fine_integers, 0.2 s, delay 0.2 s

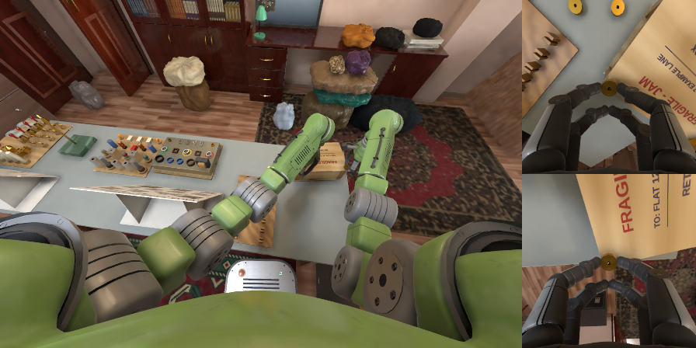R 545 -399 111, 0 0 -100, 99 -16 0, 19, tips 19 -17 147, 18 17 147, -18 6 143, -18 -8 143. L 522 -179 111, 0 0 -100, 61 -79 0, 18, tips 19 17 146, 18 -17 146, -18 -6 143, -18 6 143. Base. Camera 103 -3 761, 52 1 -85, 2 -100 0
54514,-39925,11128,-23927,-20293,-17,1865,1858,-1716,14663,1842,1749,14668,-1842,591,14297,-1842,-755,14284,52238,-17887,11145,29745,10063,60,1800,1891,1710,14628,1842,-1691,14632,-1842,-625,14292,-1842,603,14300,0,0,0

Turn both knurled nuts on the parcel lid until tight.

53231,-38790,11155,-30750,-6359,25,365,1885,-695,14261,1842,349,14168,-1842,358,14179,-1842,-484,14172,51998,-16176,11170,30929,-5341,15,253,1796,705,14227,1842,-192,14033,-1842,-225,14092,-1842,203,14100,3,8,5
